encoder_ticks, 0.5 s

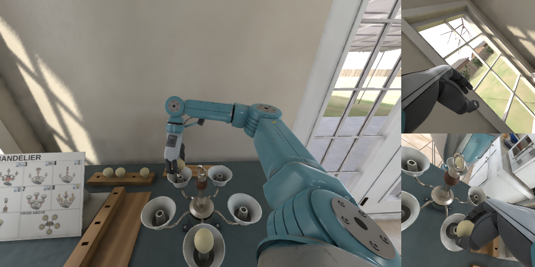R joints 124 66 -104 95 118 -91 -78, 467 -363 212, 9 -28 -96, -29 91 -30, 35, tips 15 17 124, 21 67 125, 4 67 125. L joints 154 43 -61 39 69 -88 -7, 534 472 700, 57 0 -82, -82 0 -57, 30, tips 16 -24 124, 21 -69 125, 4 -69 125. Torso joints 215. Base. Head -54 25. Camera 162 -75 541, 53 -74 -42, -81 -58 0
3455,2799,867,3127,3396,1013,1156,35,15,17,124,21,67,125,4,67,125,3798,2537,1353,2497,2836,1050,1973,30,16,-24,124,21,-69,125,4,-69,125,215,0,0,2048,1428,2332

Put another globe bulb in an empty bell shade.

3446,2805,863,3154,3367,1035,1167,20,16,30,122,21,60,123,5,62,124,3797,2537,1353,2498,2836,1050,1973,30,16,-25,124,21,-69,125,4,-69,125,215,0,0,2048,1429,2332
